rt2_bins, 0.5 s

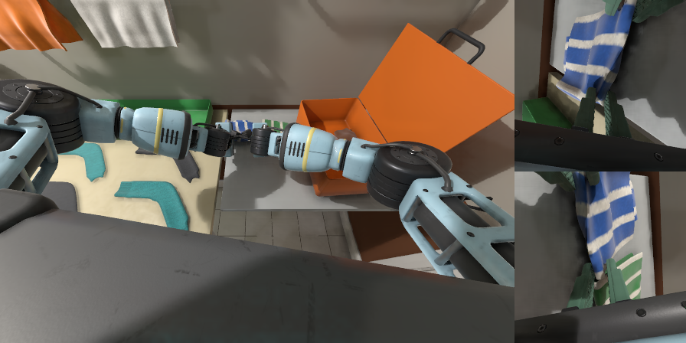R 648 86 805, 70 19 -69, 68 13 72, 18. L 631 189 807, 72 5 -69, -68 -12 -72, 14. Base. Head 9 57. Camera 179 11 1306, 53 9 -84, 16 -99 0

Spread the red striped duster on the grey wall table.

0 123 126 133 128 128 128 213 122 128 132 128 126 128 214 128 128 128 128 128
